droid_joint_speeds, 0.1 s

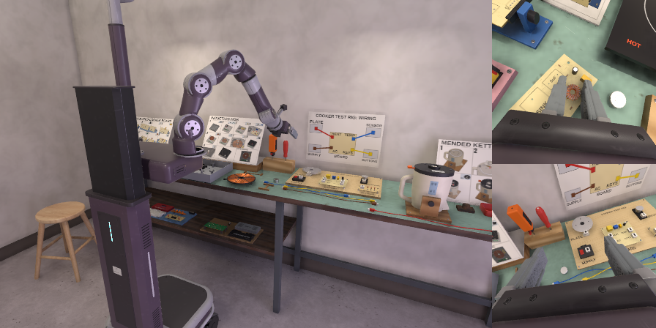R joints 38 17 30 103 131 34 27, 528 -430 291, 84 -12 -53, -14 -99 0, 94. L joints 44 55 61 29 -75 -20 -126, 534 541 24, 68 19 -71, 27 -96 0, 27. Torso joints 716. Base. Camera -831 -886 575, 85 43 -29, 45 -89 -1

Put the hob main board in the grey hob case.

[0.01, 0.00, 0.00, 0.00, -0.01, 0.01, 0.00, 0.00, 0.01, -0.49, 0.12, 0.33, -0.10, 0.00, 0.10, 1.00, 0.001, 0.000, 0.000, 0.00]
